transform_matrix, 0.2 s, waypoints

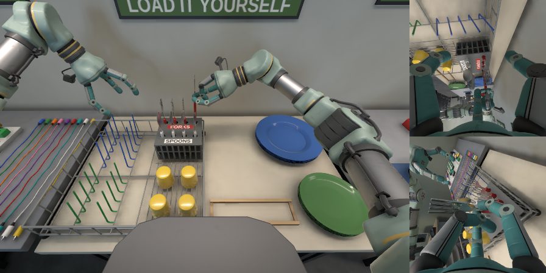R 630 35 991, 1 89 -45, 0 -45 -89, 13, tips 0 24 109, 9 3 144, -9 3 144. L 595 278 1009, 8 -42 -90, 90 42 -11, 109, tips 0 63 146, 54 -31 147, -54 -31 146. Base. Head 0 46. Camera 108 1 1330, 69 0 -72, 0 -100 0
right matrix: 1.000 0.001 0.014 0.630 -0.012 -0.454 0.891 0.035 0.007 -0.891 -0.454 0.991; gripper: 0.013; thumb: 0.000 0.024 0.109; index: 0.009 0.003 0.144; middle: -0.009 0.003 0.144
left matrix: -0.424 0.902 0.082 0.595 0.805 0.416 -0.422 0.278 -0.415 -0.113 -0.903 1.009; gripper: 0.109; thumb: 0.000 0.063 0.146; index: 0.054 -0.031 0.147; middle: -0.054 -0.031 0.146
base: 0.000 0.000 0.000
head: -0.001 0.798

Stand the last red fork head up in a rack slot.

right matrix: 1.000 0.001 0.015 0.632 -0.013 -0.455 0.891 0.034 0.008 -0.891 -0.455 0.981; gripper: 0.000; index: 0.002 0.002 0.141; middle: -0.002 0.002 0.140
left matrix: -0.421 0.903 0.082 0.595 0.807 0.414 -0.422 0.278 -0.415 -0.111 -0.903 1.009; gripper: 0.110; index: 0.053 -0.031 0.147; middle: -0.054 -0.032 0.147
